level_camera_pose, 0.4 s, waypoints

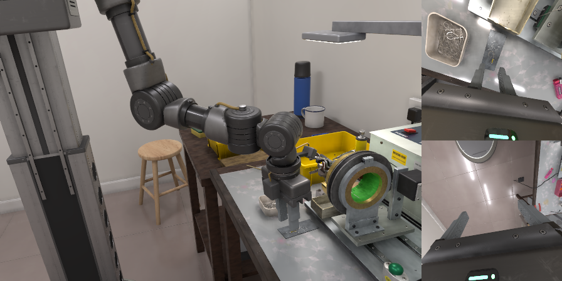R -284 -75 328, 0 100 0, 97 0 23, 110. L 134 438 590, 8 100 2, 40 -1 -92, 30. Camera 478, -3 37 93, 100 9 0
R429481332500600500597500523110 L534610397508600502540499408030

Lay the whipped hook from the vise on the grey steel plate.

L535597405536593511534498406030
